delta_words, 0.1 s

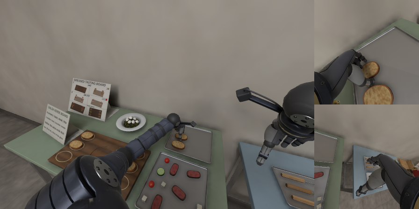R 317 291 241, 0 100 0, 78 0 63, 96, tips 15 -12 123, 21 106 124, 4 106 125, -13 107 122, -28 104 102. L 165 596 608, 13 99 -5, -38 0 -92, 42, tips 15 -8 125, 15 -86 126, 6 -44 74, -10 -41 65, -22 -40 59. Base. Camera 620, 0 51 86, 100 0 0

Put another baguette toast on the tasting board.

R right 0 L down 4 close 5t499497500i500504500m500500500r500500500l500500499 B500500500
